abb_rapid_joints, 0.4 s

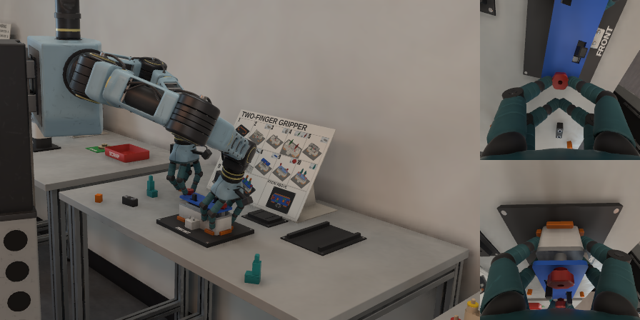R joints 70 59 -98 104 -88 59 23, 407 -190 869, -10 33 -94, -95 -30 0, 52, tips 18 -33 131, 19 35 131, -19 35 131, -19 -33 131. L joints 82 9 -103 99 -101 77 -56, 357 -47 918, 0 0 -100, -85 -52 0, 19, tips 19 18 130, 19 -17 131, -19 -6 127, -19 4 126. Torso joints 768. Base. Camera -195 -1597 1422, 41 88 -25, 91 -42 4
T_ROB_R: MoveAbsJ [69.8,58.5,-98.4,103.9,-87.8,58.7,23.2], vmax, fine, tool0;
T_ROB_R: g_MoveTo 51.7;
T_ROB_R: Set_thumb [17.8,-33.2,130.6];
T_ROB_R: Set_index [18.6,34.7,130.9];
T_ROB_R: Set_middle [-18.6,34.6,131.1];
T_ROB_R: Set_ring [-18.6,-33.3,131.0];
T_ROB_L: MoveAbsJ [81.6,8.7,-103.4,99.3,-101.0,76.9,-55.7], vmax, fine, tool0;
T_ROB_L: g_MoveTo 18.8;
T_ROB_L: Set_thumb [18.9,17.6,130.2];
T_ROB_L: Set_index [18.6,-17.4,130.7];
T_ROB_L: Set_middle [-18.6,-6.0,126.5];
T_ROB_L: Set_ring [-18.6,4.2,126.4];
Set_torso [768.3];
Set_base [0.0,0.0,0.0];

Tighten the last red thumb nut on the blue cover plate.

T_ROB_R: MoveAbsJ [69.8,58.6,-98.4,104.0,-87.8,58.7,23.1], vmax, fine, tool0;
T_ROB_R: g_MoveTo 36.5;
T_ROB_R: Set_thumb [17.6,-14.1,126.6];
T_ROB_R: Set_index [19.6,3.7,121.9];
T_ROB_R: Set_middle [-17.6,3.6,122.1];
T_ROB_R: Set_ring [-17.6,-3.3,122.0];
T_ROB_L: MoveAbsJ [84.3,7.9,-105.5,95.8,-97.9,74.3,-121.7], vmax, fine, tool0;
T_ROB_L: g_MoveTo 3.8;
T_ROB_L: Set_thumb [19.0,-3.4,121.2];
T_ROB_L: Set_index [18.6,13.5,114.7];
T_ROB_L: Set_middle [-18.6,10.9,116.6];
T_ROB_L: Set_ring [-18.6,-12.8,116.4];
Set_base [0.1,0.1,0.0];
